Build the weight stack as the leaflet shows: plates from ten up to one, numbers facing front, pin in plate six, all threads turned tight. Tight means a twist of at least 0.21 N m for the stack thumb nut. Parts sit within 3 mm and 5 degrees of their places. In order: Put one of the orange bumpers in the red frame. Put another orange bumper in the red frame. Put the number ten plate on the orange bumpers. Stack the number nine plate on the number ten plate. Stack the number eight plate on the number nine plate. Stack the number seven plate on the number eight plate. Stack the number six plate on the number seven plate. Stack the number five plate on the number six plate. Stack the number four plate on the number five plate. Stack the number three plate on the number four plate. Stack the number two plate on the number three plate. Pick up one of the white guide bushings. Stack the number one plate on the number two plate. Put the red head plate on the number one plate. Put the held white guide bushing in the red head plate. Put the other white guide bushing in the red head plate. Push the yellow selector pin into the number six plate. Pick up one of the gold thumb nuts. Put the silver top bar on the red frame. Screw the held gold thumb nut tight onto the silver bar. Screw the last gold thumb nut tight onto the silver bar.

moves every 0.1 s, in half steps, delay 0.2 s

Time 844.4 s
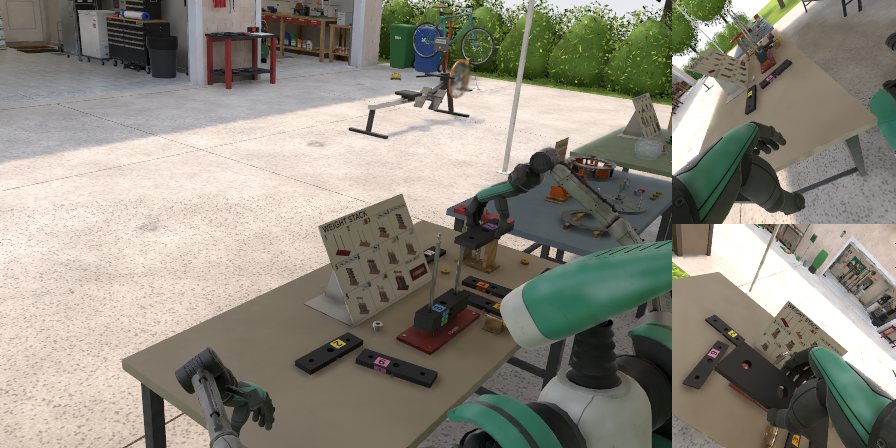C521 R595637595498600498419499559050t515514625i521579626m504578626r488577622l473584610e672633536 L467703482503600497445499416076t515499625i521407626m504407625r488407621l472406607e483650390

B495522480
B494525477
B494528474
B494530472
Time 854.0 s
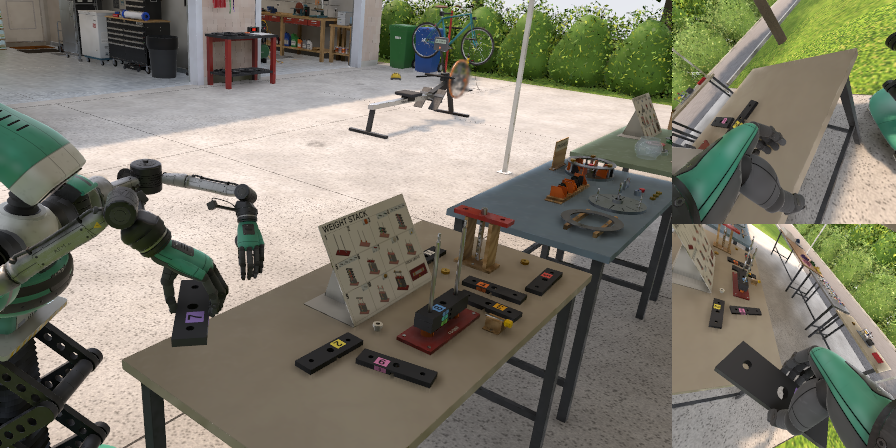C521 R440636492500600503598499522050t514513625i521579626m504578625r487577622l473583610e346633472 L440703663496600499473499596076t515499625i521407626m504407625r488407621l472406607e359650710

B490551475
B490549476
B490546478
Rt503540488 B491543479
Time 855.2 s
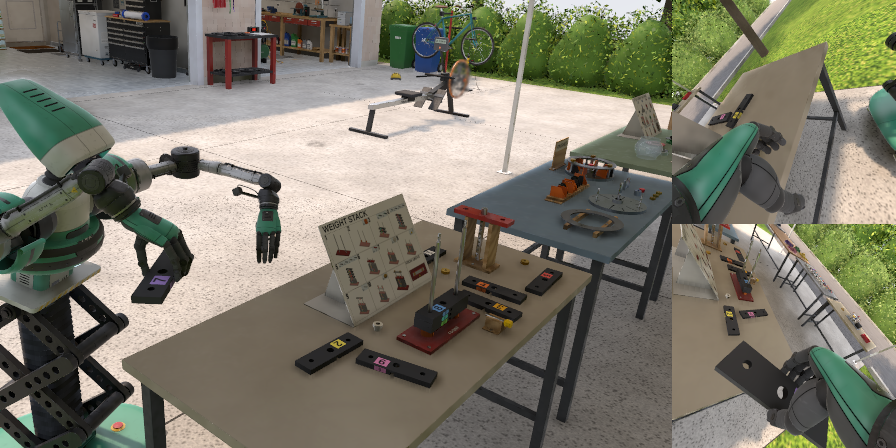C521 R419636524501600503600499503050t515513625i521579626m504578625r487577622l473583610e323633523 L451703692496600500492499600076t515499625i521407626m504407625r488407621l472406607e380650754

B497514493
B497510495
B498506497
hold
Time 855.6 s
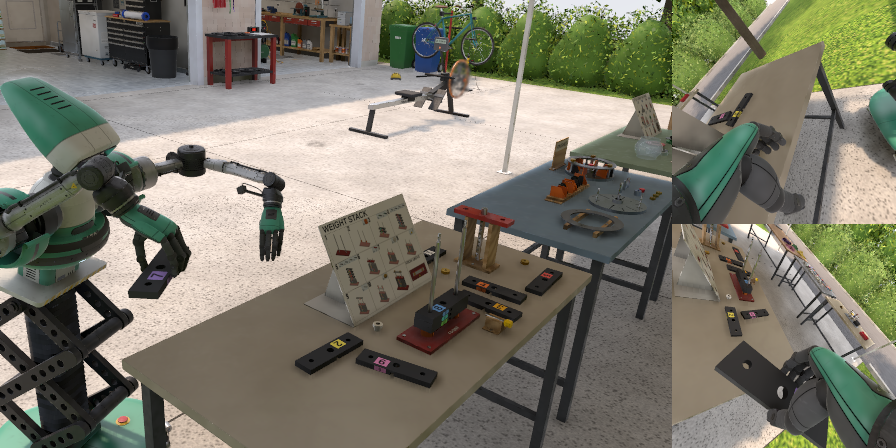C521 R418637528501600503600499501050t515513625i521579626m504578625r487577622l473583610e321633528 L452704695496600500494499600076t515499625i521407626m504407625r488407621l472406607e383650758

hold
hold
B501501500
B503504501
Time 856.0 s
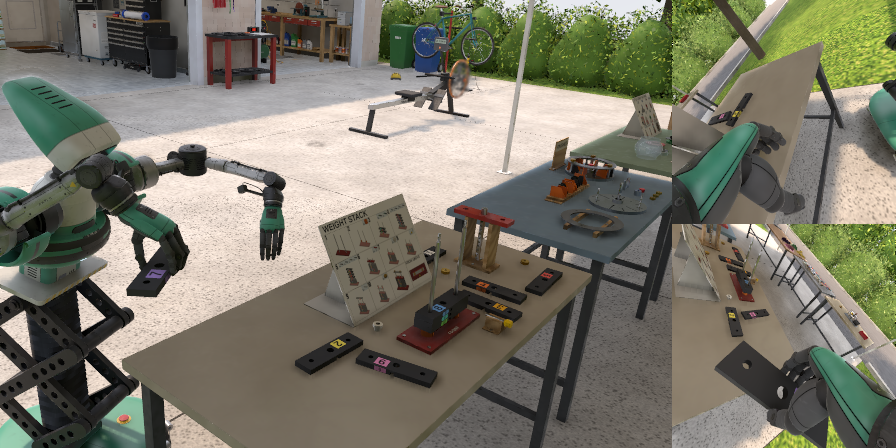C521 R417637529501600503600499501050t515513625i521579626m504578625r487577622l473583610e321633529 L452703696496600500494499600076t515499625i521407626m504407625r488407621l472406607e383650759

B507508502
B511512503
B515516503
B519520504
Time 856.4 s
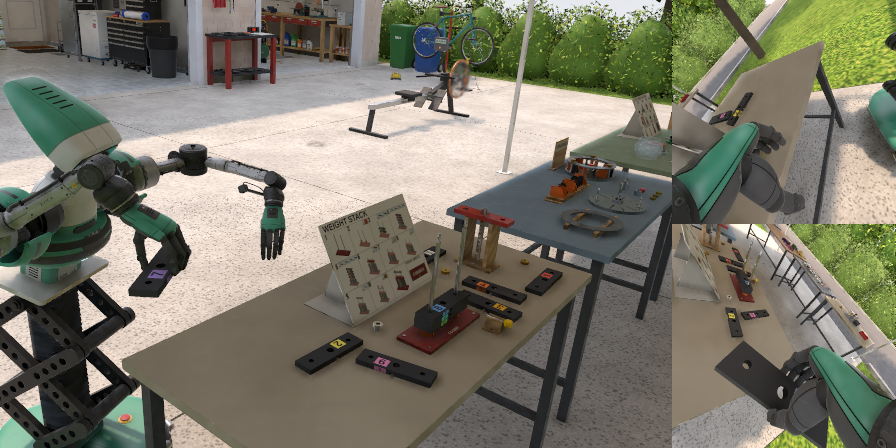C521 R418636529501600503600499501050t515513625i521579626m504578625r487577622l473583610e323633530 L453703697496600501494499600076t515499625i521407626m504407625r488407621l472406607e385650760

B522524505
B526527506
B529530507
B532533508
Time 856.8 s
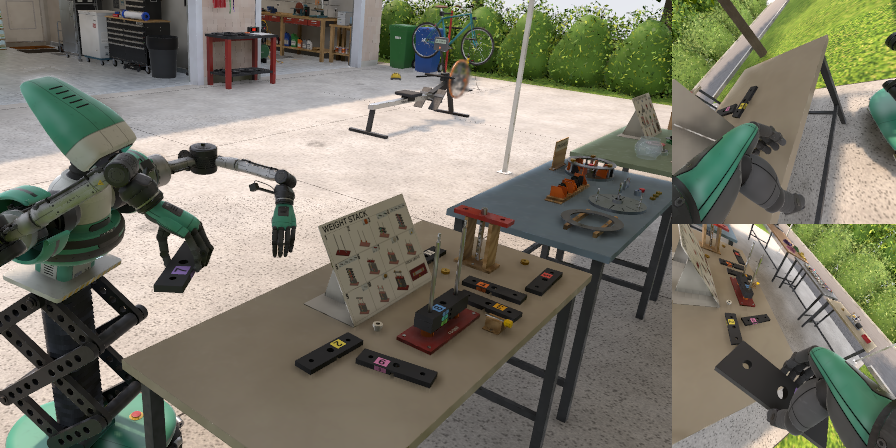C521 R429637536501600503600499502050t515513625i521579626m504578625r487577622l473583610e333633535 L463703704496600500493499600076t515499625i521407626m504407625r488407621l472406607e393650766

B534536508
B536539509
B538541509
B540543510
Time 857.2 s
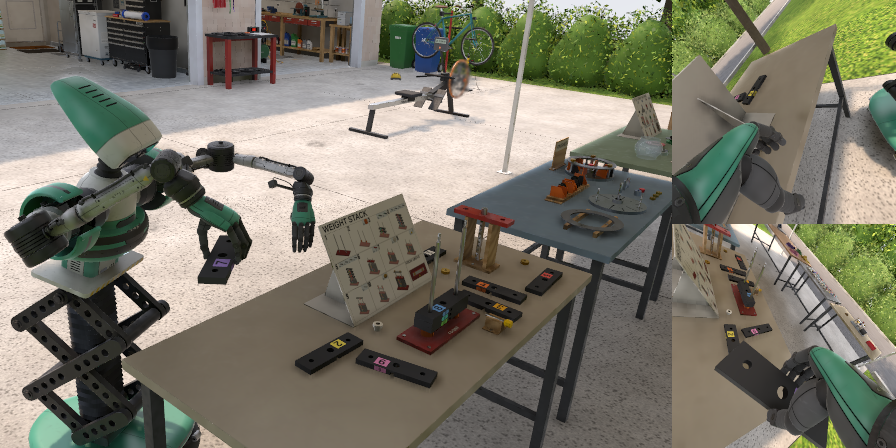C521 R451637548501600503600499505050t515513625i521579626m504578625r487577622l473583610e358633547 L480703717496600500490499600076t515499625i521407626m504407625r488407621l472406607e411650779

B541545510
B542546510
B543546510
B544546510
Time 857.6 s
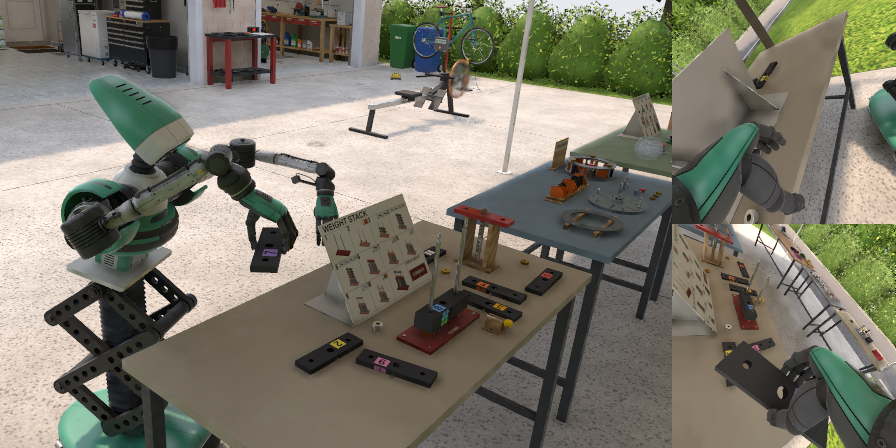C521 R472637562501600503600499507050t515513625i521579626m504578625r487577622l473583610e376633557 L497703731496600500488499599076t515499625i521407626m504407625r488407621l472406607e424650790

B544546511
B543546511
B542545510
B541544510
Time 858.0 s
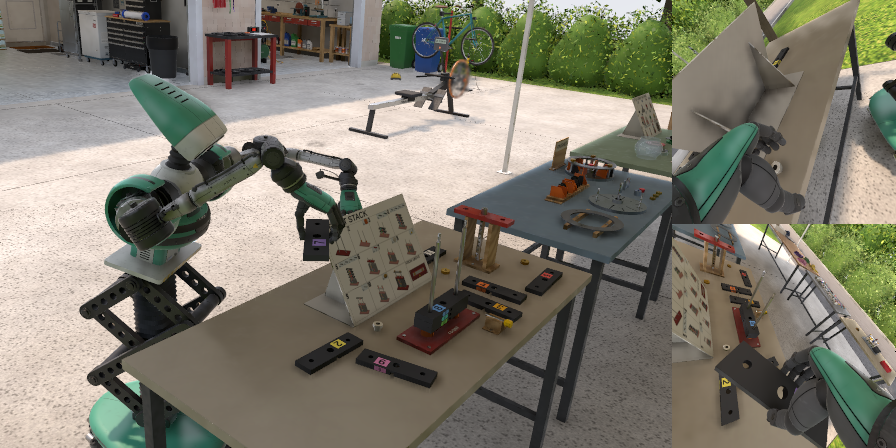C521 R497637579500600503599499510050t515513625i521579626m504578625r487577622l473583610e402633571 L518703749496600500485499599076t515499625i521407626m504407625r488407621l472406607e443650806

B539543509
B537541509
B536538508
B534535508
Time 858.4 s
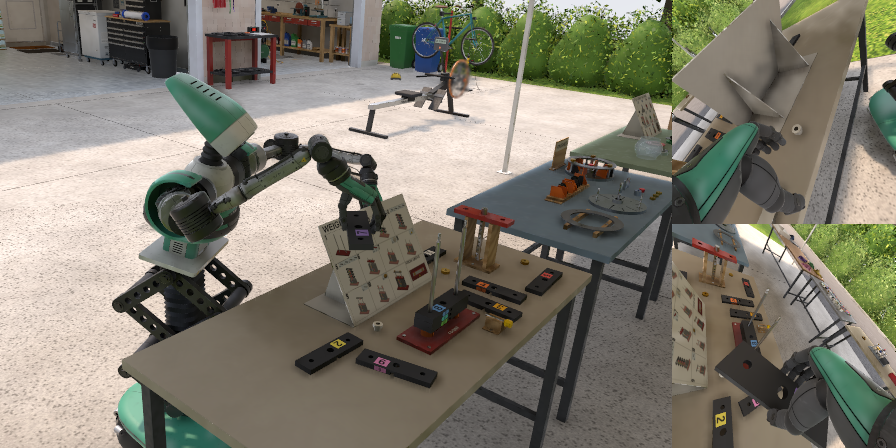C521 R521637596500600503599499513050t515513625i521579626m504578625r487577622l473583610e426633586 L537703767496600500482499598076t515499625i521407626m504407625r488407621l472406607e460650821

B531532508
B527530507
B524526506
B521523505
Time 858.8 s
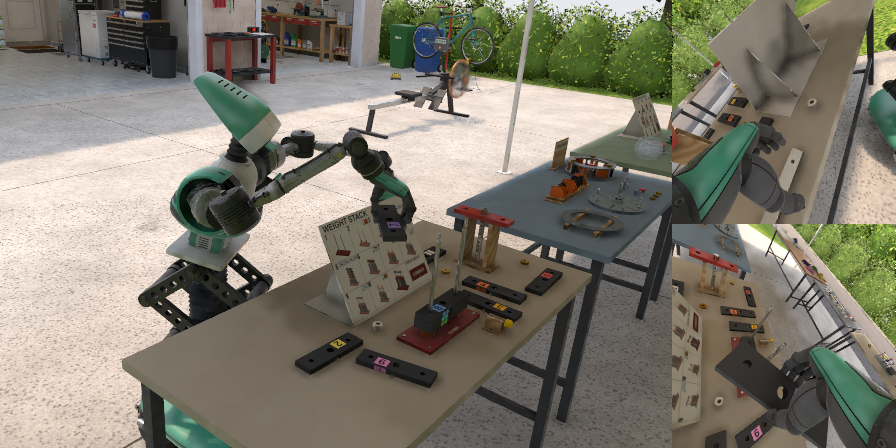C521 R541637611500600503599499515050t515513625i521579626m504578625r487577622l473583610e445633598 L552704782496600500480499598076t515499625i521407626m504407625r488407621l472406607e474650834

B517518504
B514514503
B510510502
B506507502
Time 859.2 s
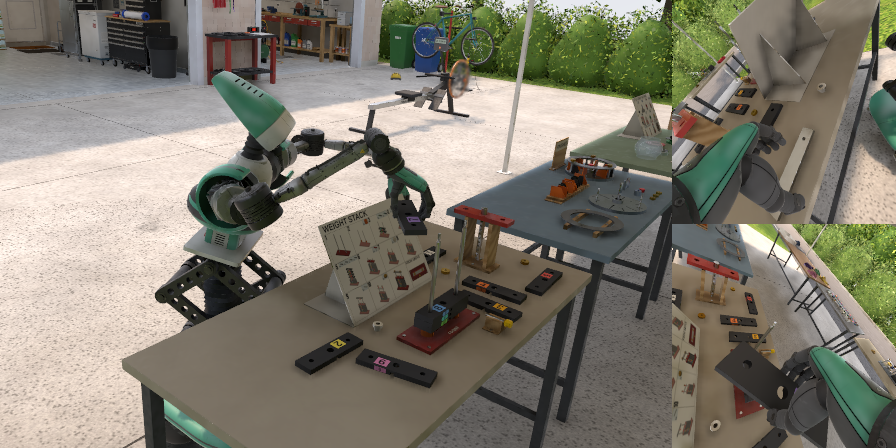C521 R553637621500600503599499517050t515513625i521579626m504578625r487577622l473583610e457633606 L561704792496600500478500598076t515499625i521407626m504407625r488407621l472406607e483650843

hold
hold
hold
hold
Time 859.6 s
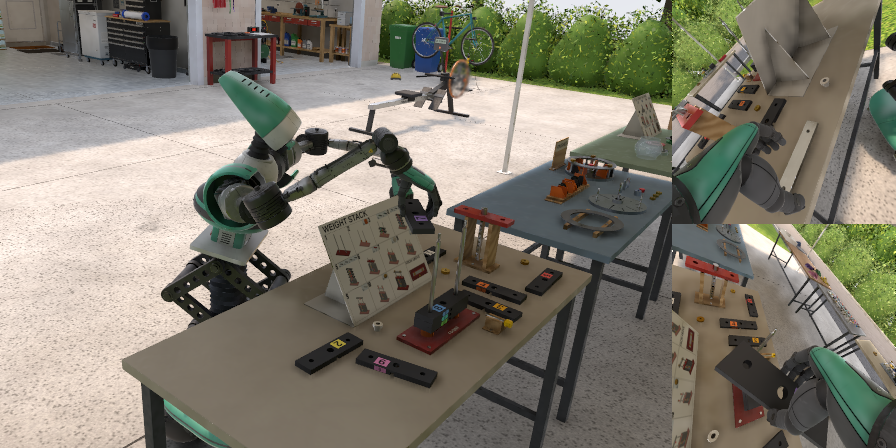C521 R557637624500600503599500517050t515513625i521579626m504578625r487577622l473583610e461633609 L564704795496600500478499598076t515499625i521407626m504407625r488407621l472406607e486650846

hold
hold
hold
hold
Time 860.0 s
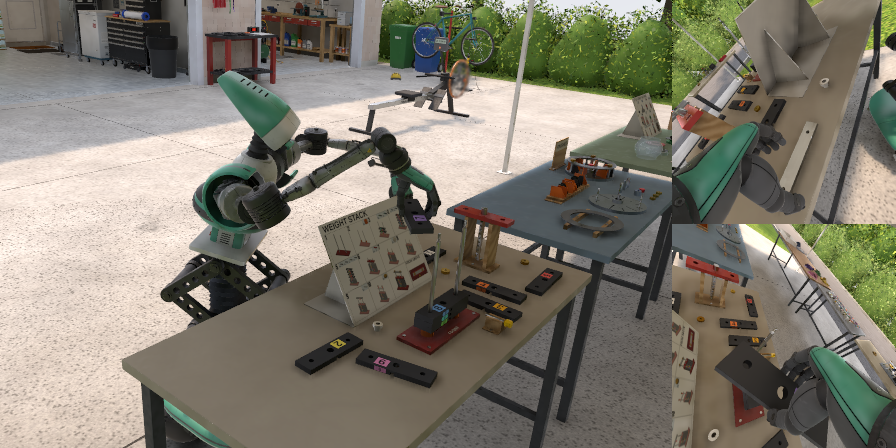C521 R556637623500600503599499517050t515513625i521579626m504578625r487577622l473583610e461633609 L564703794496600500478499598076t515499625i521407626m504407625r488407621l472406607e486650846

hold
hold
R508492503500506500500
R518492503500514500500
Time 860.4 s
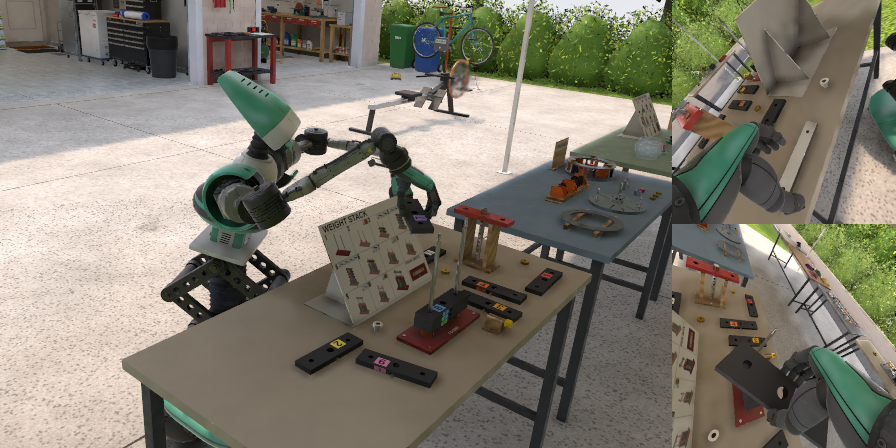C521 R556637624500600503599499517050t515513625i521579626m504578625r487577622l473583610e461633609 L564703795496600500478499598076t515499625i521407626m504407625r488407621l472406607e486650846

R536492505500524500500
R550492506498532500500
R568494507498544498500
R580496508498552498500
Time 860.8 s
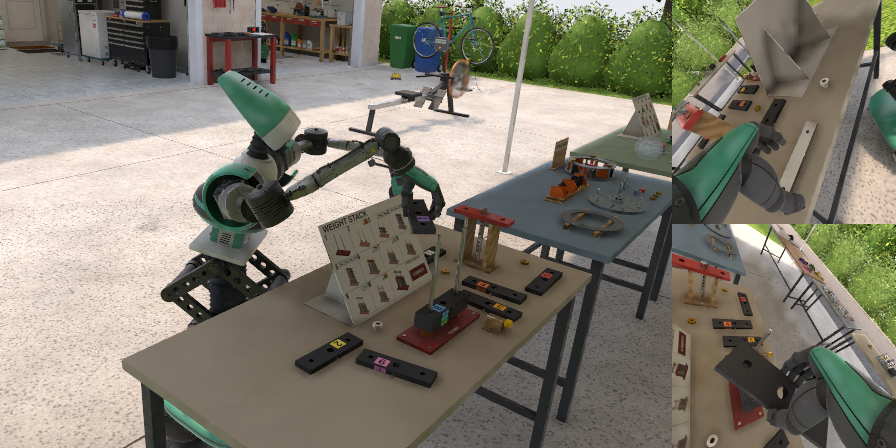C521 R562637624500600504600500505050t515513625i521579626m504578625r487577622l473583610e466631612 L564703795496600500478499598076t515499625i521407626m504407625r488407621l472406607e486650846

R586496508500556498500
R586496508500556500500
R576494507498550500500
R562494506498542500500
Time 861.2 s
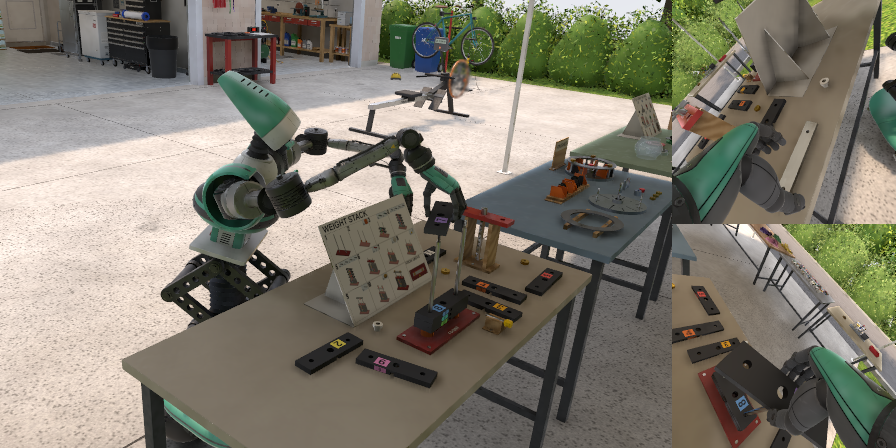C521 R576638625501600503597499475050t515513625i521579626m504578625r487577622l473583610e476628620 L564703795496600500478499598076t515499625i521407626m504407625r488407621l472406607e486650846

R542492503498530498500
R526492502498520498500
R510490501498510498500
hold
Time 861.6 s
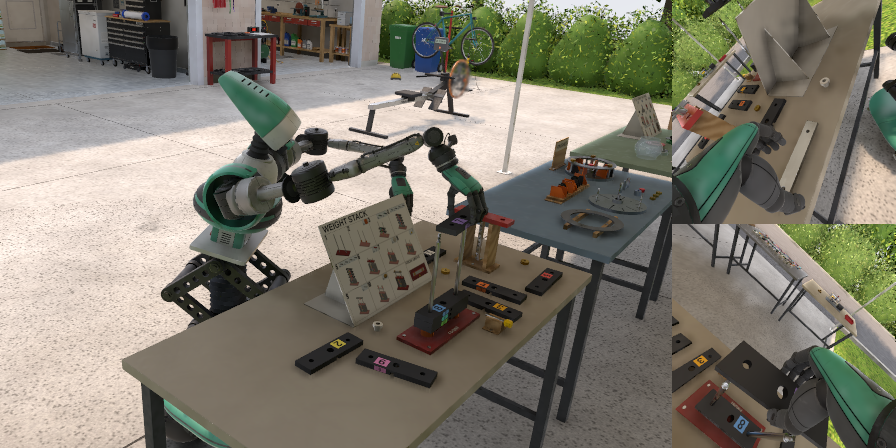C521 R591639626502600503584500446050t515513625i521579626m504578625r487577622l473583610e491624640 L564704795496600500478499598076t515499625i521407626m504407625r488407621l472406607e486650846

hold
R494490502498500500500
hold
hold
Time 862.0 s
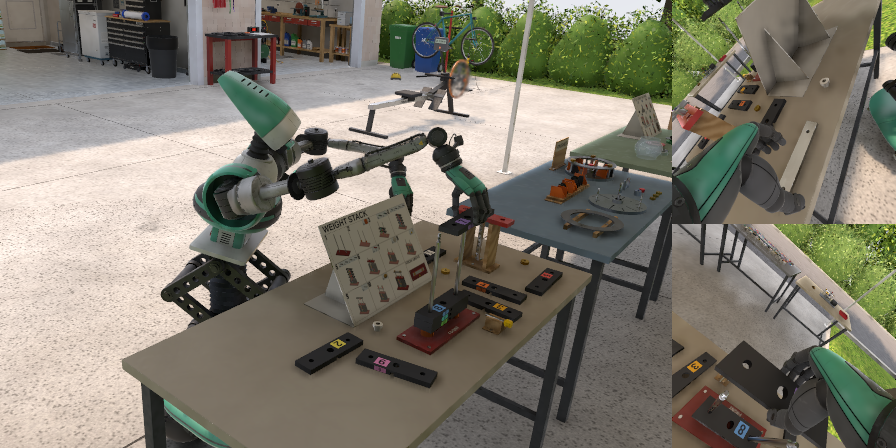C521 R592639626503600503583499444050t515513625i521579626m504578625r487577622l473583610e491624642 L564703795496600500478499598076t515499625i521407626m504407625r488407621l472406607e486650846

hold
hold
hold
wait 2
R494488502
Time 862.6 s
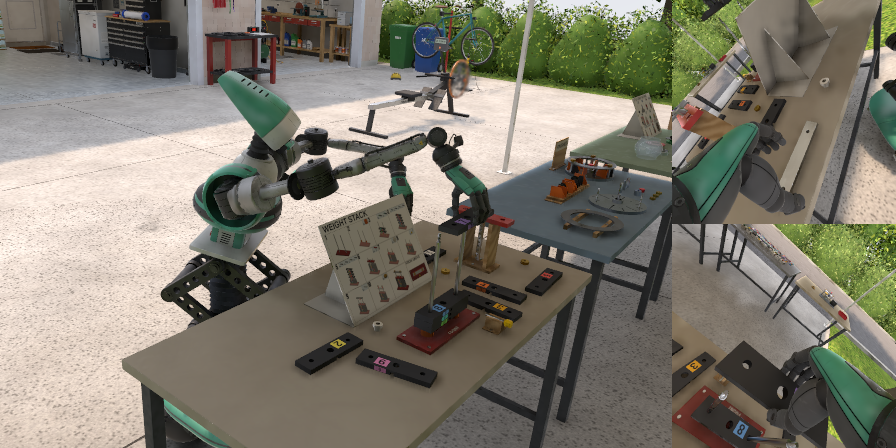C521 R592639626503600502583499444050t515513625i521579626m504578625r487577622l473583610e491624642 L564703795496600500478499598076t515499625i521407626m504407625r488407621l472406607e486650846

hold
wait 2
R483496513500500502500
R470500522500502504500e475496462
R460506525500502506500
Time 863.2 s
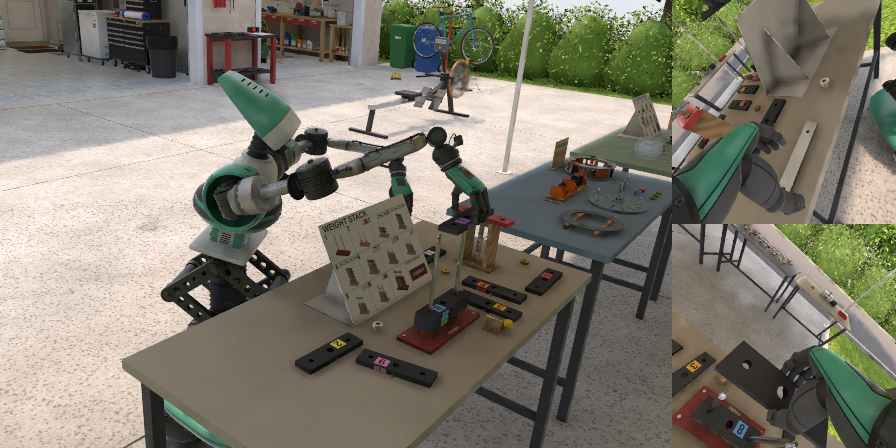C521 R591638625503600502583499444050t515513625i521579626m504578625r487577622l473583610e491624642 L564703795496600500478499598076t515499625i521407626m504407625r488407621l472406607e486650846

R460510523
R471522518502500504500
R487526509
R496526504
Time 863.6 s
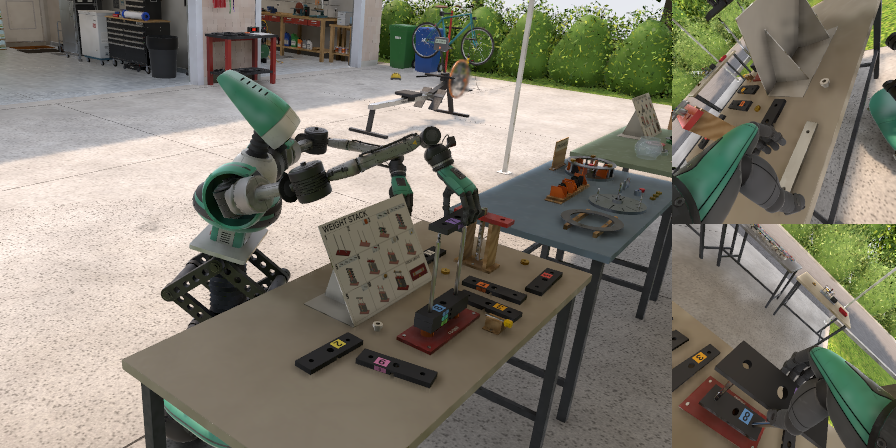C521 R585641630500600502582501443050t515513625i521579626m504578625r487577622l473583610e486625633 L564703795496600500478499598076t515499625i521407626m504407625r488407621l472406607e486650846

R498524502
R496518502e496502494
R496510502
hold
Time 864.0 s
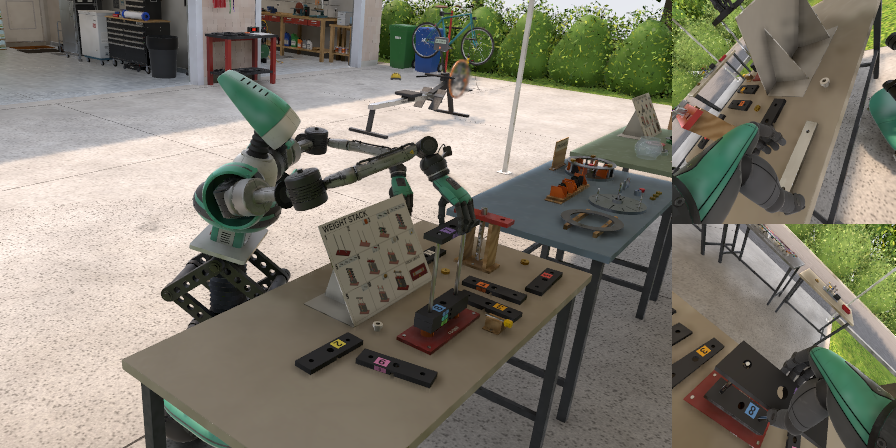C521 R584649631499600503582503443050t515513625i521579626m504578625r487577622l473583610e484628628 L564704795496600500478499598076t515499625i521407626m504407625r488407621l472406607e486650846

R496492504
hold
hold
R496506502
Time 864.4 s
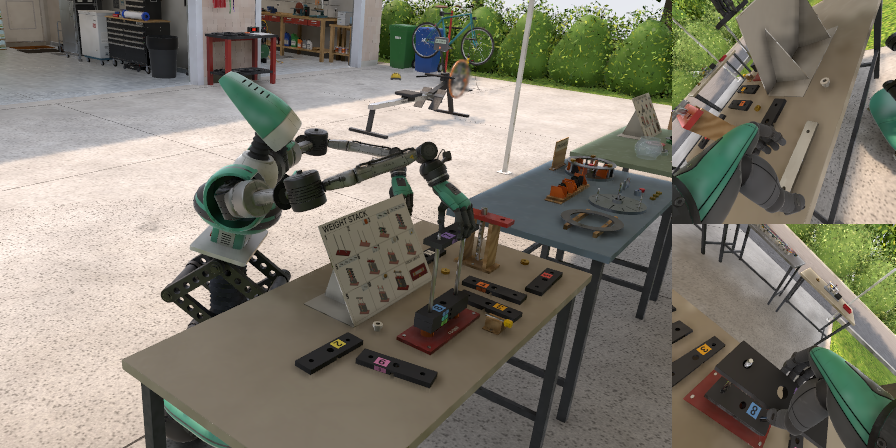C521 R584651631499600503582503443050t515514625i521579626m504578625r487577622l473583610e484628628 L564703795496600500478499598076t515499625i521407626m504407625r488407621l472406607e486651846

R496528502
R496560502
R496584502
R496602502
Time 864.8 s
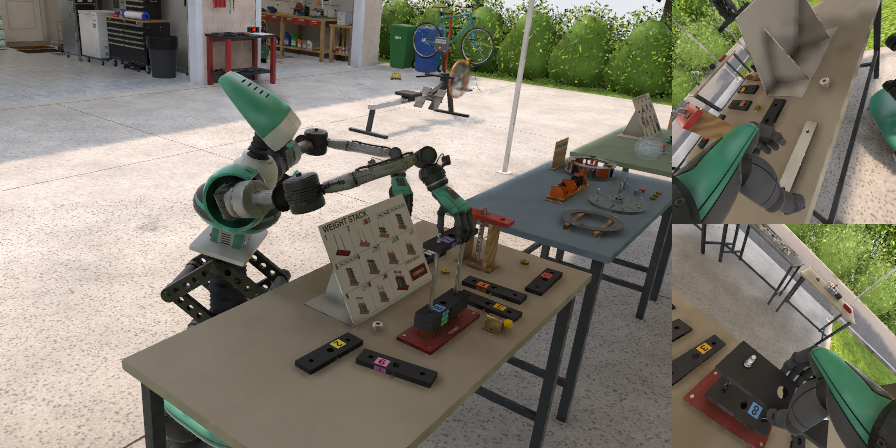C521 R584658631499600503582502443050t515514625i521579626m504578625r487577622l473583610e483631625 L564703795496600500478499598076t515499625i521407626m504407625r488407621l472406607e486651846

R496610504e492544477
R496612504e495538484
R496608504e495536488
R496596502e499534492
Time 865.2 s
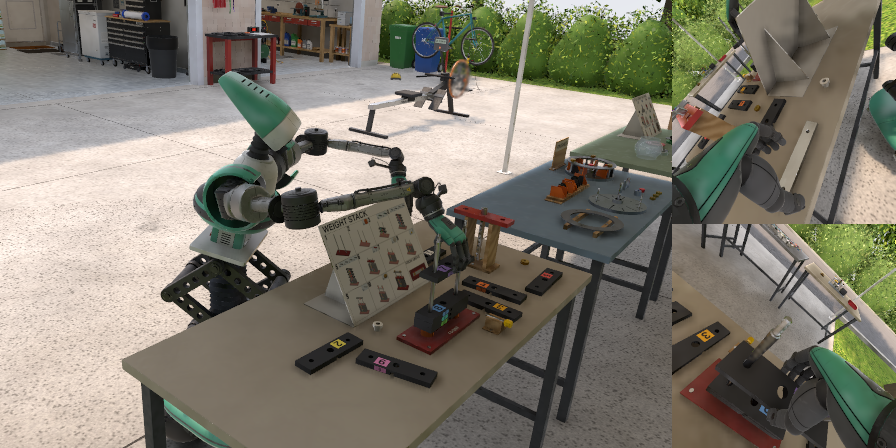C521 R584678631499600503582503443050t515514625i521579626m504578625r487577622l473583610e482638621 L564703795496600500478499598076t515499625i521407626m504407625r488407621l472406607e486651846

R496574502e498530494
R496546502e502516498
R496526502
R498512504
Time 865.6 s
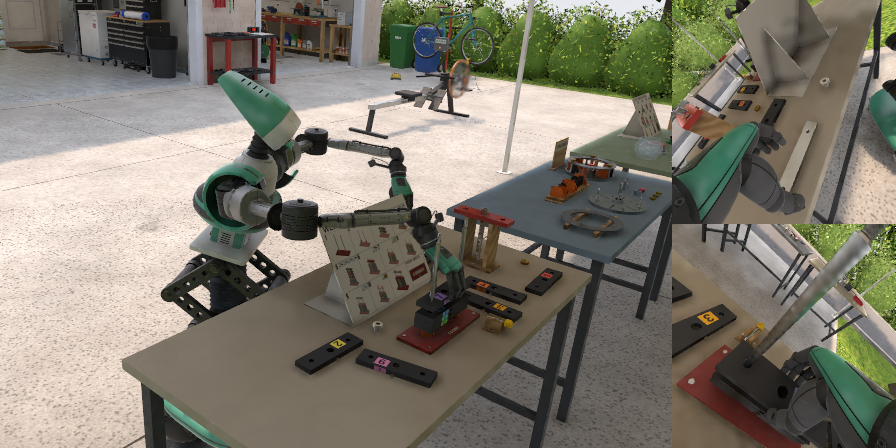C521 R584698631499600503582503443050t515514624i521579626m504578625r487577622l473583610e481645619 L564704795496600500478499598076t515499625i521407626m504407625r488407621l472406607e486650846

R498508502
R496502502t502538489i499477495m502486496
hold
hold
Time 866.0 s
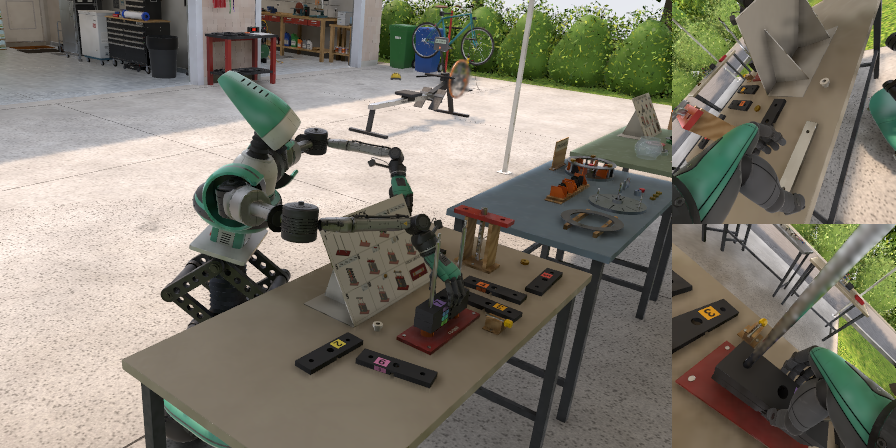C521 R584702631499600503582502443050t515514624i521580625m504579625r487577622l473583610e482647619 L564703795496600500478499598076t515499625i521407626m504407625r488407621l472406607e486650846

hold
R496504502t501530494i499483497m500490498r500495499
R496502502t500510499i500494499m500496499r500498500
Rt500499500i500501500m500501500r500501500
Rt500499500i500501500m500501500r500501500l500502500
Rt500498500i500501500m500502500r500502500
Rt500498500i500502500m500502500r500502500l501501500
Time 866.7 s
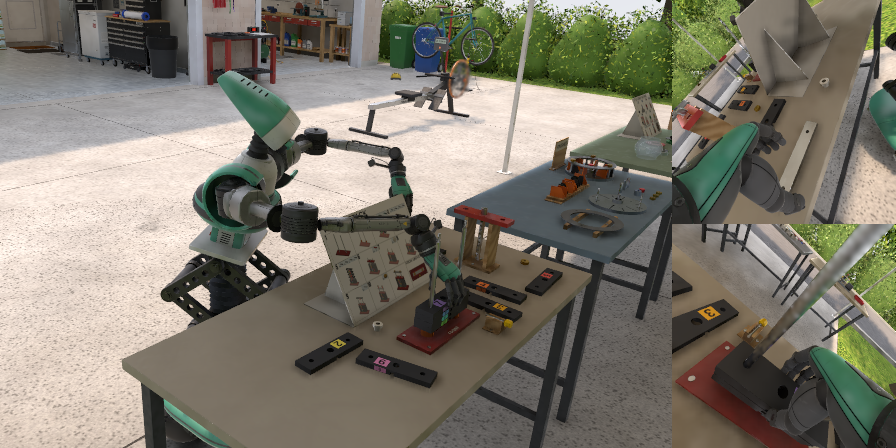C521 R584702631499600503582502443053t515512625i521581625m505580625r487578622l473583610e481647619 L564703795496600500478499598076t515499625i521407626m504407625r488407621l472406607e486651846

R498502500t500494500i500505500m500505500r500505500l500505499
Rt500490500i500511500m500511500r500511500l500510497
Ri500511500m499511500l499511497
Rt500496500i500505500m499505500l500506498
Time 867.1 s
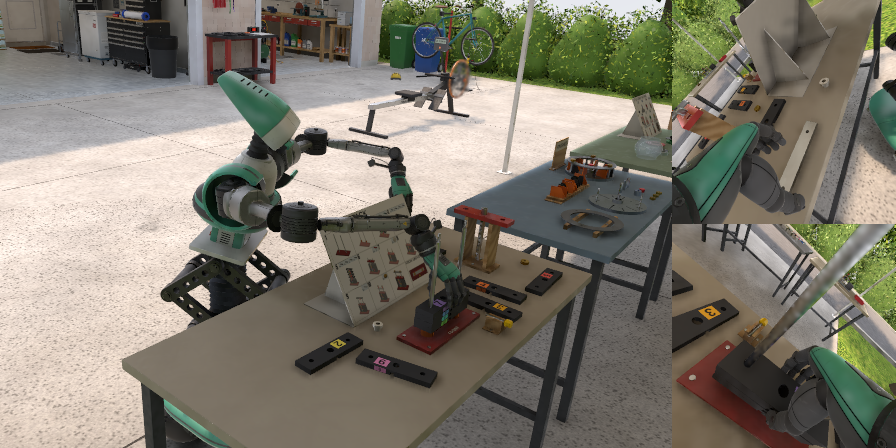C521 R584702631499600503582503443058t515510625i521584625m505583626r487581622l473585609e482647619 L564703795496600500478499598076t515499625i521407626m504407625r488407621l472406607e486651846

Ri500499500m499500500l500501500
R498486500i500496500m500498500l500497501
R498470500
R500444500l500498501
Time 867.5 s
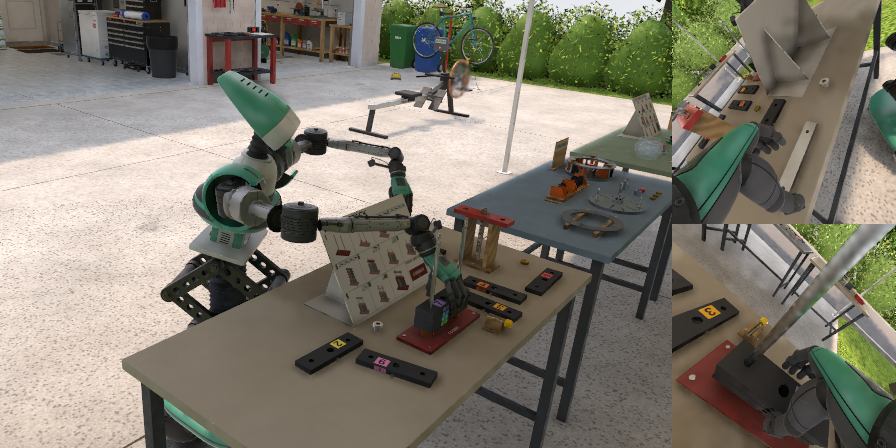C521 R584702631499600503582503443074t515503625i521592626m504591626r487591622l473595607e482647619 L564703795496600500478499598076t515499625i521407626m504407625r488407621l472406607e486651846

R500420500l500499501
R500396500e498462506
R498384500e503452512
R496376504500498500500e501450514
